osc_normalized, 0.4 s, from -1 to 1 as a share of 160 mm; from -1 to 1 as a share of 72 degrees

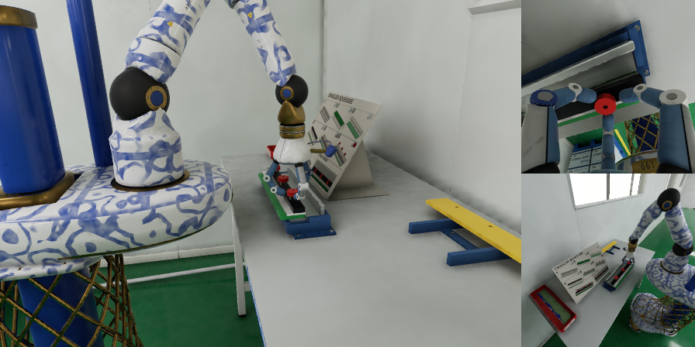R 381 54 73, 0 0 -100, -80 -60 0, 36, tips 0 -27 132, 23 13 133, -22 13 133. Base. Camera 165 -772 406, 16 94 -30, 98 -18 -4

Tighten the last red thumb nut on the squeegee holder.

[0.001, -0.007, -0.006, -0.009, 0.004, 0.623, 0.61, 0.000, 0.026, 0.000, -0.027, -0.013, -0.001, 0.024, -0.023, 0.001, 0.000, 0.000, 0.000]
